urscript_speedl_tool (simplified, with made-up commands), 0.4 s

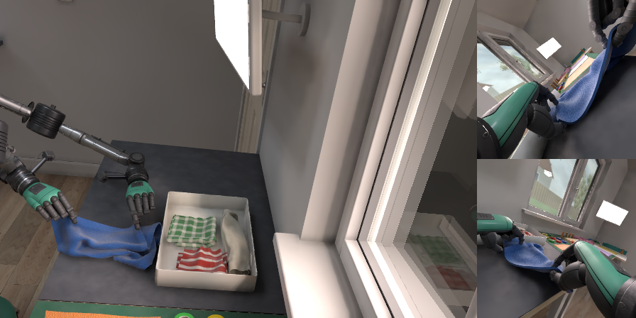R -352 748 1034, 62 77 -12, 55 -54 -64, 0, tips 15 40 123, 19 55 124, 7 45 63, -10 43 56, -22 42 51. L -183 773 1079, 28 75 -60, -7 64 77, 24, tips 15 -20 124, 15 -74 125, 6 -43 74, -10 -40 66, -21 -39 60. Base. Camera 808, 6 44 90, 99 -13 0

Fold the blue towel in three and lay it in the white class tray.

right: speedl(in_tool([0.000, 0.000, 0.000, 0.00, 0.00, 0.00]), a=5)
right: rq_move(254)
right: set_thumb([0.000, 0.000, 0.000])
right: set_index([0.000, 0.000, 0.000])
right: set_middle([0.000, 0.000, 0.000])
right: set_ring([0.000, 0.000, 0.000])
right: set_little([0.000, 0.000, 0.000])
left: speedl(in_tool([0.012, -0.005, 0.002, 0.00, 0.00, 0.00]), a=5)
left: rq_move(191)
left: set_thumb([0.000, 0.004, 0.000])
left: set_index([0.000, -0.002, 0.000])
left: set_middle([0.000, 0.000, 0.000])
left: set_ring([0.000, 0.000, 0.003])
left: set_little([0.000, 0.000, 0.000])
set_base([0.000, 0.000, 0.000])
